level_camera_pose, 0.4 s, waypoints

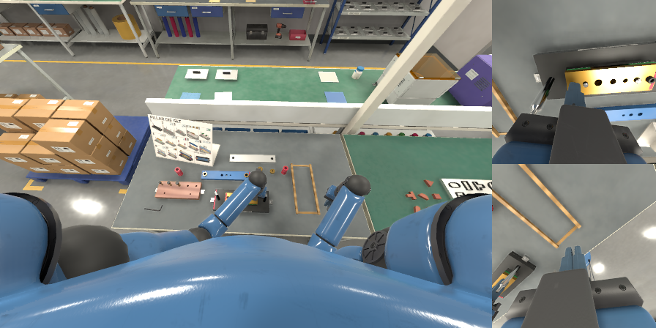R 382 750 219, 0 100 1, 82 0 -58, 5. L 48 844 282, 0 100 0, -95 0 31, 0. Base. Head 0 60. Camera 928, 0 87 50, 100 0 0
R595688305500600501582500442005 L512711321500600500405500531000 B500500500 E500500

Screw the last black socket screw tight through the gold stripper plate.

R595688305500600501582500442007 L512711320500600500414500449000
